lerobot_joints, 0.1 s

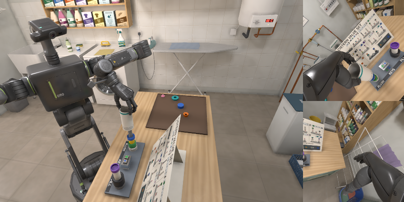R joints 113 43 -70 78 -103 97 -147, 544 -270 1319, 0 0 -100, 100 0 0, 96, tips 15 -12 123, 21 106 124, 4 106 125, -13 107 122, -28 104 102. L joints 117 44 -98 118 74 -95 96, 448 181 1148, 0 0 -100, -91 -42 0, 50, tips 15 -13 124, 24 -78 125, 6 -78 125, -10 -42 56, -22 -42 51. Torso joints 348. Base. Camera 1071 -82 1654, -68 46 -57, 59 80 -6
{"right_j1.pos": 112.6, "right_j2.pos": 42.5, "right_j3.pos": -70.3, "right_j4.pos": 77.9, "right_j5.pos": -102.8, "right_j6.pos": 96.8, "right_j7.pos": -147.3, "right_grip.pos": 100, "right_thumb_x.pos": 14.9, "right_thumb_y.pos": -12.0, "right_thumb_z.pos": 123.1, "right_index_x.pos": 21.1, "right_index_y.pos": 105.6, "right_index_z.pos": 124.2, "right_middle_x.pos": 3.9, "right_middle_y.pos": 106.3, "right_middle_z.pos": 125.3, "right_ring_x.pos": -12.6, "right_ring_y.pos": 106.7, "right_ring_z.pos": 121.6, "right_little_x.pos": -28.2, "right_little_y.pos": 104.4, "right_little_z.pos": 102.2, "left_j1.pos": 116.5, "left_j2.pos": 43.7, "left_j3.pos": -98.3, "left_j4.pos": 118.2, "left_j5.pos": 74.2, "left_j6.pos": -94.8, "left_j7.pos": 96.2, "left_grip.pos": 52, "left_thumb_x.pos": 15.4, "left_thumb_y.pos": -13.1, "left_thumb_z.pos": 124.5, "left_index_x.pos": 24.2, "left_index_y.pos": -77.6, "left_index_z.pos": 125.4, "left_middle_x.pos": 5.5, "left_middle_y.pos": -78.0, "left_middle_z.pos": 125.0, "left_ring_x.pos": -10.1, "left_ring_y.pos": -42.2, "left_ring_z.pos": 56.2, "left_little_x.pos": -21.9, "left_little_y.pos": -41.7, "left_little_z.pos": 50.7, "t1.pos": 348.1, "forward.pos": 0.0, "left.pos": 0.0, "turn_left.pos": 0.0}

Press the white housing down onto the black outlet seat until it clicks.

{"right_j1.pos": 112.6, "right_j2.pos": 42.5, "right_j3.pos": -70.3, "right_j4.pos": 77.8, "right_j5.pos": -102.8, "right_j6.pos": 96.8, "right_j7.pos": -147.4, "right_grip.pos": 100, "right_thumb_x.pos": 14.9, "right_thumb_y.pos": -12.0, "right_thumb_z.pos": 123.1, "right_index_x.pos": 21.1, "right_index_y.pos": 105.6, "right_index_z.pos": 124.3, "right_middle_x.pos": 3.9, "right_middle_y.pos": 106.3, "right_middle_z.pos": 125.3, "right_ring_x.pos": -12.6, "right_ring_y.pos": 106.7, "right_ring_z.pos": 121.6, "right_little_x.pos": -28.2, "right_little_y.pos": 104.3, "right_little_z.pos": 102.2, "left_j1.pos": 115.3, "left_j2.pos": 42.5, "left_j3.pos": -99.5, "left_j4.pos": 117.2, "left_j5.pos": 73.5, "left_j6.pos": -95.4, "left_j7.pos": 95.5, "left_grip.pos": 37, "left_thumb_x.pos": 18.6, "left_thumb_y.pos": -54.9, "left_thumb_z.pos": 112.2, "left_index_x.pos": 21.9, "left_index_y.pos": -54.9, "left_index_z.pos": 120.4, "left_middle_x.pos": 5.5, "left_middle_y.pos": -57.4, "left_middle_z.pos": 118.9, "left_ring_x.pos": -10.1, "left_ring_y.pos": -43.2, "left_ring_z.pos": 55.2, "left_little_x.pos": -21.5, "left_little_y.pos": -41.7, "left_little_z.pos": 50.7, "t1.pos": 348.1, "forward.pos": 0.0, "left.pos": 0.0, "turn_left.pos": 0.0}
